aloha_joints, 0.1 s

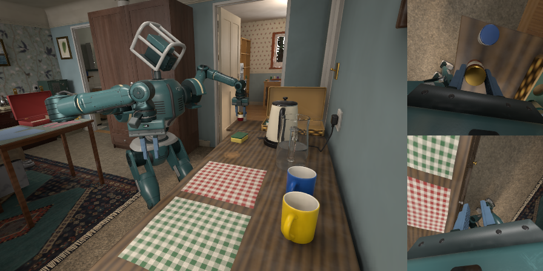R joints 103 57 -90 100 -82 99 -102, 462 -289 132, 1 0 -100, -57 -82 -1, 25. L joints 59 137 -76 123 97 -74 103, 129 568 65, -6 12 -99, 91 42 0, 41. Torso joints 320. Base. Camera 1073 -568 413, -73 61 -32, 65 76 -4
[1.032, 2.399, -1.323, 2.142, 1.700, -1.285, 1.798, 0.38, 1.804, 0.995, -1.579, 1.738, -1.423, 1.726, -1.780, 0.23, 0.320, 0.000, 0.000, 0.000]

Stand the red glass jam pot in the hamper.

[0.998, 2.370, -1.179, 2.079, 1.780, -1.387, 1.785, 0.34, 1.804, 0.992, -1.579, 1.736, -1.423, 1.726, -1.779, 0.23, 0.320, 0.000, 0.000, 0.000]
